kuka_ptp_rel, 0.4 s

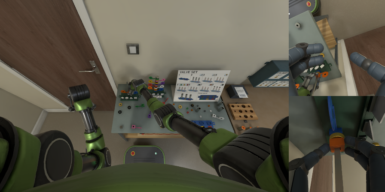R joints -28 33 42 0 -29 -144, 647 138 835, -1 43 -90, -100 -1 0, 25, tips 0 -20 145, 12 21 146, -12 21 147. L joints 16 -4 133 -29 -98 -145, 401 371 1037, 0 0 -100, 44 90 0, 43, tips 0 31 129, 12 -29 130, -12 -29 131. Torso joints 711. Base. Head 0 60. Camera 101 2 1700, 50 0 -87, 0 -100 0

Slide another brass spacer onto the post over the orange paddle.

R: PTP_REL {A1 2.67, A2 -9.98, A3 21.40, A4 -0.10, A5 -11.44, A6 0.16}
R: GRIP(39.3)
R: SET_thumb({thumb_x 0.0, thumb_y -7.2, thumb_z 0.0})
R: SET_index({index_x 0.0, index_y 4.5, index_z 0.0})
R: SET_middle({middle_x 0.0, middle_y 5.5, middle_z 0.1})
L: PTP_REL {A1 -8.97, A2 0.01, A3 -11.76, A4 0.53, A5 10.55, A6 5.20}
L: GRIP(43.0)
